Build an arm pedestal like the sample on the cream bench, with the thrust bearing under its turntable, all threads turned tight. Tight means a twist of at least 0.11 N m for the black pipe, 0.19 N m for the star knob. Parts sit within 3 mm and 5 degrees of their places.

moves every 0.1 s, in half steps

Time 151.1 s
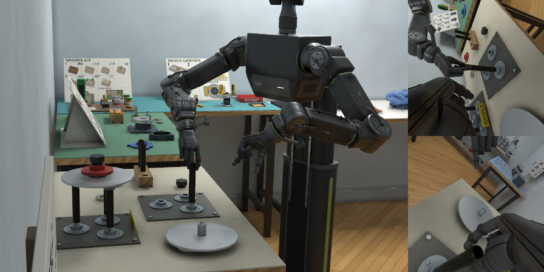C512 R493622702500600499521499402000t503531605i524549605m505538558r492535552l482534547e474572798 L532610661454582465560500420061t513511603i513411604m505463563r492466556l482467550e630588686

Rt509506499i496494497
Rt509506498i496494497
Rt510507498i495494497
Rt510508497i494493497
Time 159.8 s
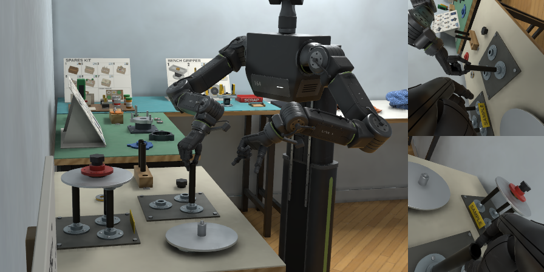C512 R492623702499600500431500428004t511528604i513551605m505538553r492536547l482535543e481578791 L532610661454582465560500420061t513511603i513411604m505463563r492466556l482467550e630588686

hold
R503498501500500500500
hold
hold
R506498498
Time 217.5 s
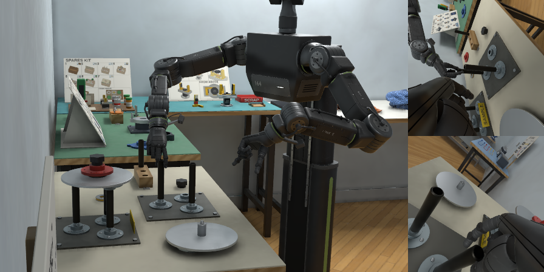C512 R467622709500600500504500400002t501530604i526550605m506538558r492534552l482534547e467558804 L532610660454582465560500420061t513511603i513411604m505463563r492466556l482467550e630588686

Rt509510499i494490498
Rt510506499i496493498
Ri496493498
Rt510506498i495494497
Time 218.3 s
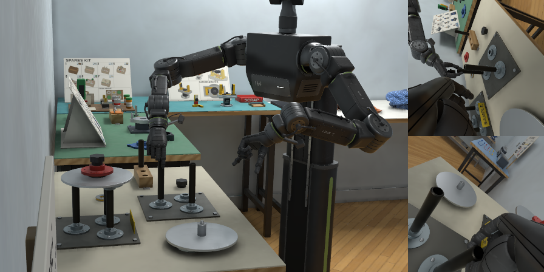C512 R467622709500600500504500400007t509526605i518553606m506538558r492534552l482534547e467558804 L532610660454582465560500420061t513511603i513411604m505463563r492466556l482467550e630588686

Rt509511497i496490497
hold
Rt503499499i498502499
Rt502496500i499504500
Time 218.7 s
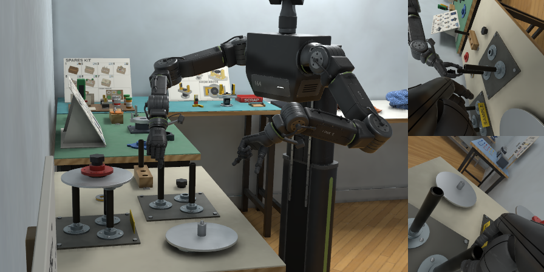C512 R467622709500600500504500400009t515525605i512555606m506538558r492534552l482534547e467558804 L532610660454582465560500420061t513511603i513411604m505463563r492466556l482467550e630588686

Rt500496500i501504500
Rt494498500i506502500
Rt488502500i512498500
Rt486506500i513494500
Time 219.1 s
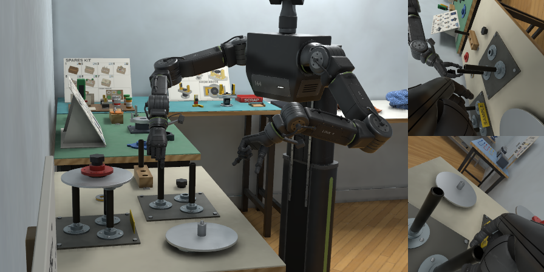C512 R467622709500600500504500400013t509522605i519558606m506538558r492534552l482534547e467558804 L532610661454582465560500420061t513511603i513411604m505463563r492466556l482467550e630588686

Rt491507500i509493500
Rt498508499i501492499
Rt505510499i495490498
Rt508510498i493490497
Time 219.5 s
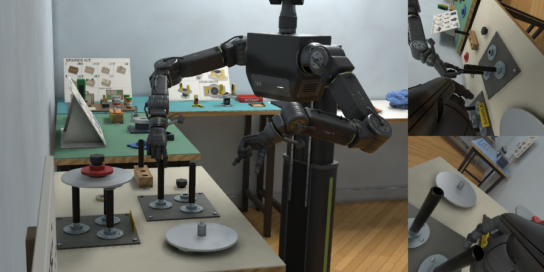C512 R467622709500600500504500400001t502530605i525548605m506538558r492534552l482534547e467558804 L532610661454582465560500420061t513511603i513411604m505463563r492466556l482467550e630588686

Rt509507499i495493498
Rt509506499i496494498
Rt510506498i496494497
Rt510507498i495493497
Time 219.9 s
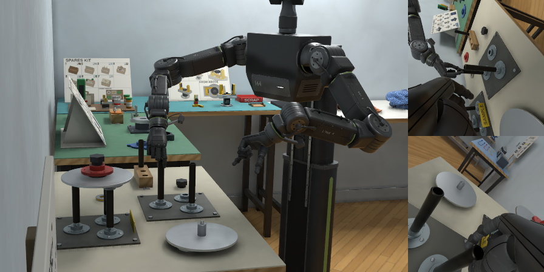C512 R467622709500600500504500400003t504528605i523550606m506538558r492534552l482534547e467558804 L532610661454582465560500420061t513511603i513411604m505463563r492466556l482467550e630588686

Rt510508498i494493497
Rt511509497i494493497
Rt511510497i494492497
R499498503500502500500t511510497
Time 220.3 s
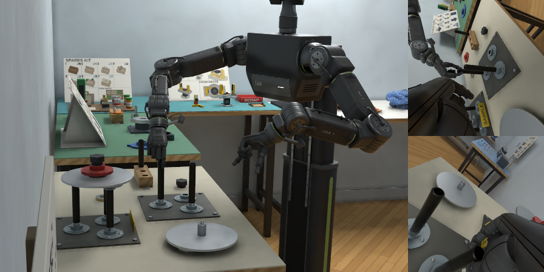C512 R467622709500600500504500400006t507526604i517553606m506538558r492534552l482534547e467558804 L532610660454582465560500420061t513511603i513411604m505463563r492466556l482467550e630588686

Ri497490497
R500498504t508509497i499492497
Rt508503499i499498499
Rt507497500i499504500
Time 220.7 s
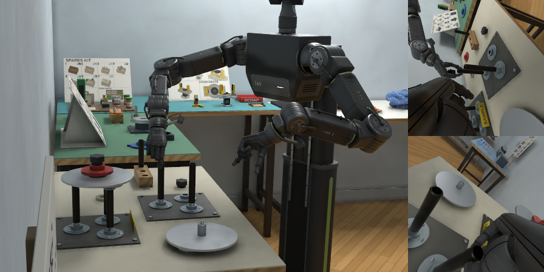C512 R467622709500600500503500400008t511525604i513554606m506538558r492534552l482534547e467558804 L532610660454582465560500420061t513511603i513411604m505463563r492466556l482467550e630588686

Rt506496500i499504500
Rt502497500
Rt499498500i501501500
R501500502t498499500i502501500
Rt499500500i500500499
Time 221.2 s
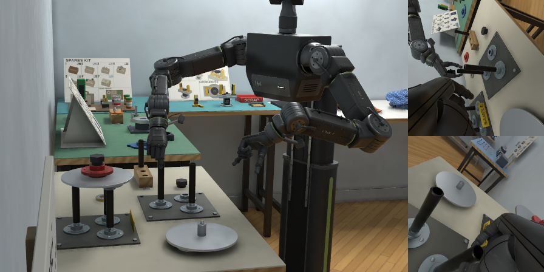C512 R467622709500600500503500400014t515521604i514558606m506538558r492534552l482534547e467558804 L532610660454582465560500420061t513511603i513411604m505463563r492466556l482467550e630588686

Ri499500500m500500501
Rt498499500m500499503r500500502l500500501
Rm500500502
Rt498503500i500496500m500499503r500500503l500499503
R501500502t499505500i500494500
Ri500494500
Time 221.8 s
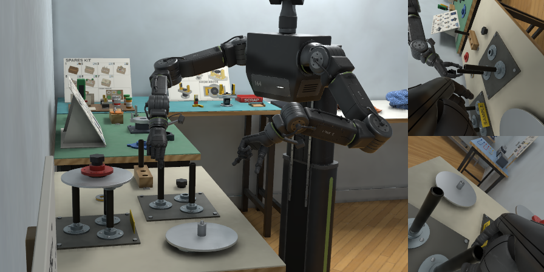C512 R467622709500600500503500400010t513524604i513556606m506537562r492534555l482533550e467558804 L532610660454582465560500420061t513511603i513411604m505463563r492466556l482467550e630588686

Rt500504500i500498499
Rt500506498i501491497
Rt501517494i503481493m500500498r500500498l500500498
R501498502t503526489i505472488m500500497
Rt503527488i505471486r500500497l501500498
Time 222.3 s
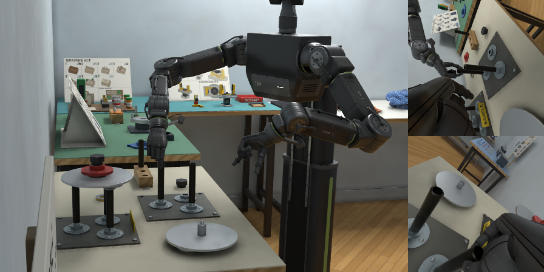C512 R467623709500600500503500400006t513526604i513553605m506537560r492534554l482533548e467558804 L532610660454582465560500420061t513511603i513411604m505463563r492466556l482467550e630588686

Rt503527488m500500497l501500498
Rr500500498
Rm500500497r500500498l500500498
Ri504472486r500500498l500500498
hold
Rm500500497r500500498l500501498
R502498504500504500500
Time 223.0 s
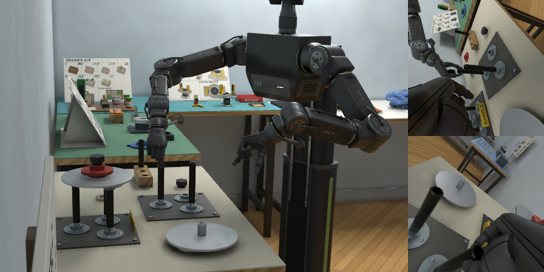C512 R467623709500600500503500400006t513526604i513553605m506537556r492534550l482533545e467558804 L532610660454582465560500420061t513511603i513411604m505463563r492466556l482467550e630588686

R502498504500518500500
R502498504500536500500m500501498r500501499l500501499
R501498502500548500500
R501498502500552500500
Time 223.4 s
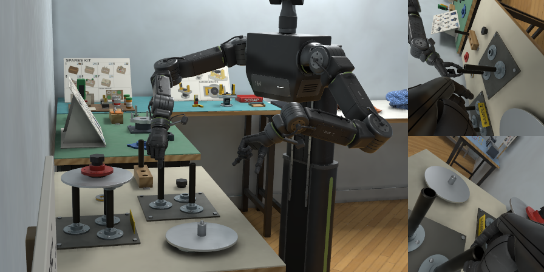C512 R467623709500600501486501401006t511526604i514553605m506538553r492535548l482535543e467559804 L532610660454582465560500420061t513511603i513411604m505463563r492466556l482467550e630588686

R501498502498552501500t507527488r500501499
R499498503498554501500
R499498503500554500500
R499498503500554500500
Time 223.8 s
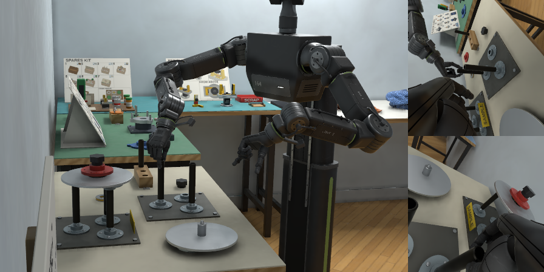C512 R468623709501600500456500410006t507526604i514552605m506538552r492535547l482535543e468562804 L532610660454582465560500420061t513511603i513411604m505463563r492466556l482467550e630588686

R500498504500554500500t512527488i504473487r499501499
R500498504501554502500
R498498505501554502500t515527487
R498498505501550502500
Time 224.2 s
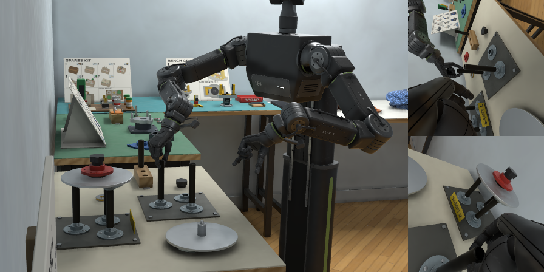C512 R468623709501600500430501428006t506526603i514552605m506538552r491536547l482535543e470565800 L532610660454582465560500420061t513511603i513411604m505463563r492466556l482467550e630588686

R499498507500536500500
Rt514528487i504475488
R502498504500506500500
hold
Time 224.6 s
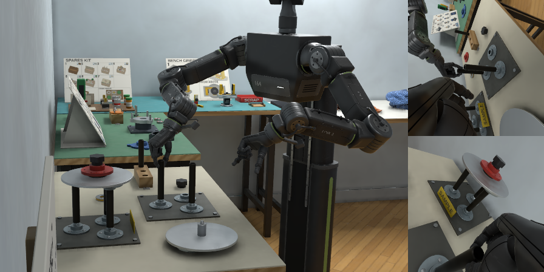C512 R467623709500600500420500440006t508526603i514552605m506538552r491536547l482535543e472567798 L532610660454582465560500420061t513511603i513411604m505463563r492466556l482467550e630588686

hold
R502478504t511521493i502481493
R502458506t503506499i500494499
R499446513500496500500t499499500i500500499
R497446525500490500500t497499499i501500499e480468526
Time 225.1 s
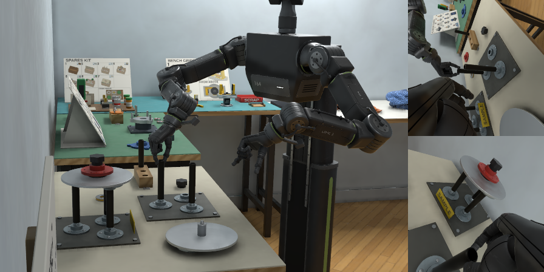C512 R467618710500600500421500439008t510525604i513554606m506538552r491536547l482535543e471565799 L532610660454582465560500420061t513511603i513411604m505463563r492466556l482467550e630588686

R487458553500480500500t498498499i501501499e473468559
R476470582500472500500t501493500i500507500m500499503r500500501l500499502e469470593
R467478607500466500500t503489501i500512501m500499506r500498505l500499503e472472624
R463484624500460500500t503490501i499510501m500498506r500499504l501498503e481470640 L500498504500500500500
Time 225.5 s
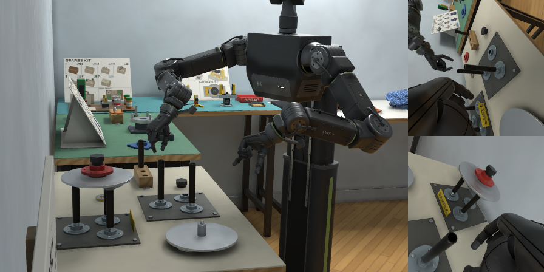C512 R464612721500600500430500428016t510519604i514560605m506537555r491535549l482534545e466559813 L532610660454582465560500420061t513511603i513411604m505463563r492466556l482467550e630588686

R464488632500458500500t503494501m499500505r501498504l501499504e492466646
R463492635499458498500m499500504r501498503
R462496633501458497500r500499503l500500503
R462500633501458497500
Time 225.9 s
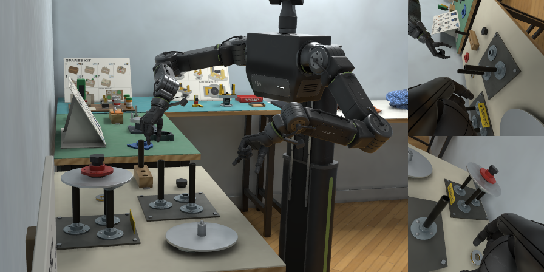C512 R457611743500600500450500413025t512513605i513565606m505536561r492533554l482533549e466554839 L532610661454582466560500420061t513511603i513411604m505463563r492466556l482467550e630588686

R461502631500456500500
R462506633500456500500m500500501r500501501
R462508633500458500500
R461510631500458500500
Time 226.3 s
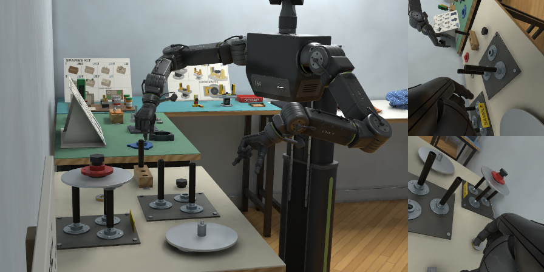C512 R451612766500600500474500403025t512513605i513566606m505536562r492534555l482533550e473548859 L532610661454582466560500420061t513511603i513411604m505463563r492466556l482467550e630588686

R463514628500460500500
R463518624500460500500
R466520612500464500500
R471524597499466498500
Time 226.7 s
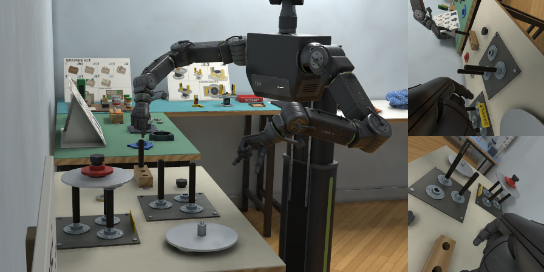C512 R445614787500600500497500400025t512513605i513566606m505536562r492534555l482533550e480545870 L532610661454582466560500420061t513511603i513411604m505463563r492466556l482467550e630588686

R478528576500472500500
R484530554500478500500
R492522532
R497512514500494500500
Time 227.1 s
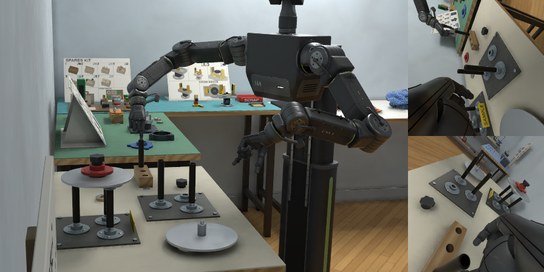C512 R442619798500600500512500401025t512513605i513566606m505536562r492534555l482533550e481545871 L532610661454582465560500420061t513511603i513411604m505463563r492466556l482467550e630588686

hold
hold
R503498501
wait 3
R504498498
hold
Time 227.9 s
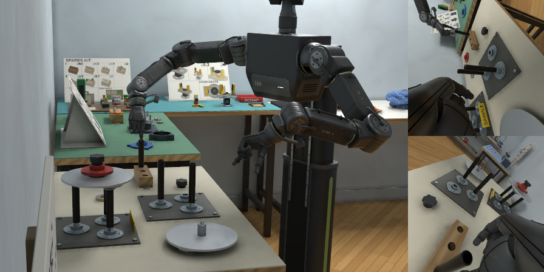C512 R442620798500600500512500401025t512513605i513566606m505536562r492534555l482533550e481546871 L532610661454582465560500420061t513511603i513411604m505463563r492466556l482467550e630588686

hold
hold
R503510501t500503500i500497500
R503522501t500505500i500494500
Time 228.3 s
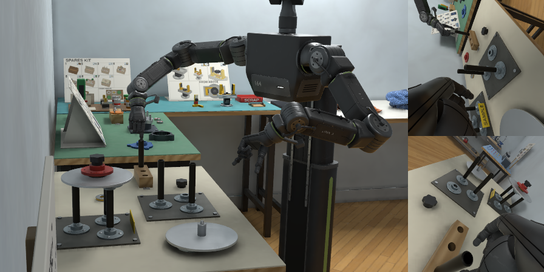C512 R442621798500600500512500401023t513514605i513564606m505536562r492534555l482533550e481546871 L532610661454582465560500420061t513511603i513411604m505463563r492466556l482467550e630588686

R503528501t500505500
R503528501t500505500i500494500
R504524500t500505500i500494500
R502520499t500505500i500494500
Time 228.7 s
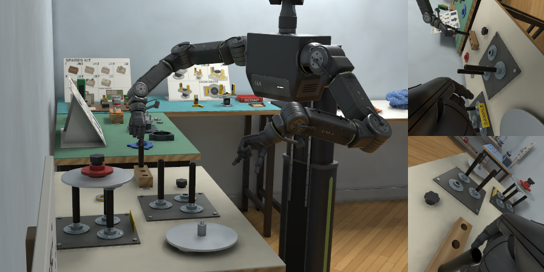C512 R442626798500600500512500401013t513520605i513557606m505536562r492534555l482533550e480547870 L532610661454582465560500420061t513511603i513411604m505463563r492466556l482467550e630588686

Rt500505500i500494500
Rt500505500i500494500
R503500501t500500499i500497499
Rt501507498i501491497m500500499
Rt501514496i502486495m500500497r500500498l500500498
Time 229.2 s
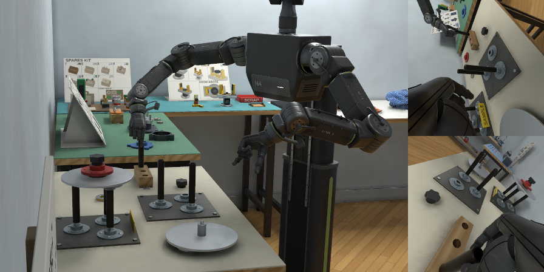C512 R442627798500600500512500401009t513522604i513552605m505536562r492534555l482533550e480548869 L532610661454582465560500420061t513511603i513411604m505463563r492466556l482467550e630588686

Rt502520494i503483493l501500498
Rm500500497r500500498
Ri503483493m500500497r500500498l501500498
Rr500500498
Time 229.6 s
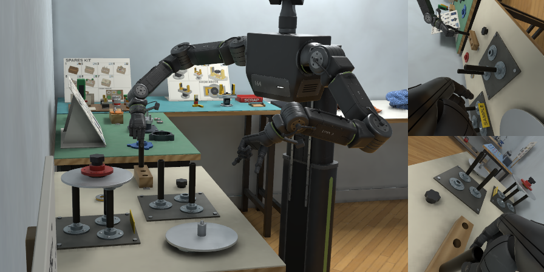C512 R442627798500600500512500401008t513524604i514552605m505536558r492534553l483533548e480548869 L532610661454582465560500420061t513511603i513411604m505463563r492466556l482467550e630588686

Rm500500497r500500498l500500498
R503486501
R503464501m500500497r500500498l500500498
R503438501
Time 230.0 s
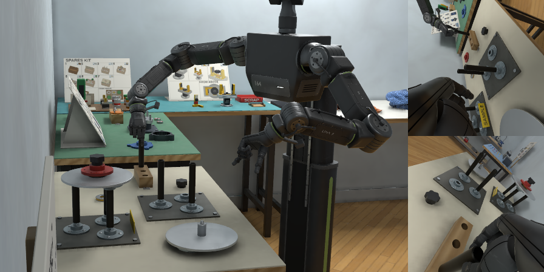C512 R442625798500600500512500401008t512524604i515552605m505536555r492534550l482533545e480547870 L532610661454582465560500420061t513511603i513411604m505463563r492466556l482467550e630588686

R503418501m500501498r500500498l500501498
R505416496500498500500
R509432490500496500500
R519454473500490500500t504519494r500501499l500501499
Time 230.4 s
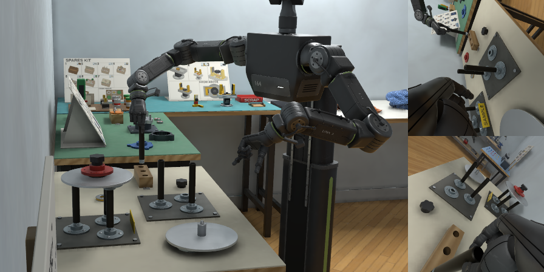C512 R442612797500600500513500401008t512524604i515552605m505537553r492534548l482534544e482544873 L532610661454582465560500420061t513511603i513411604m505463563r492466556l482467550e630588686

R533472449500482500500
R549482425500474500500e470504465
R561490407500468500500
R570492397500464500500i501483494r499501499
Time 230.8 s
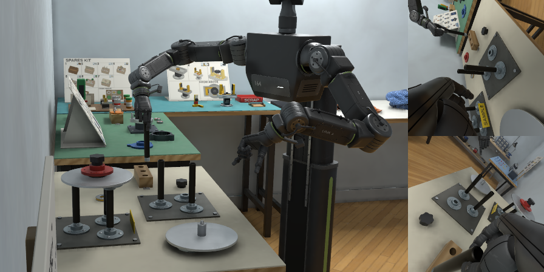C512 R449608786500600500526500404008t513524604i515552605m505537553r492535548l482535543e479544868 L532610661454582465560500420061t513511603i513411604m505463563r492466556l482467550e630588686

R575496393500462500500
R574500391499462498500
R575502393499462498500
R575504393497462499500e459518402
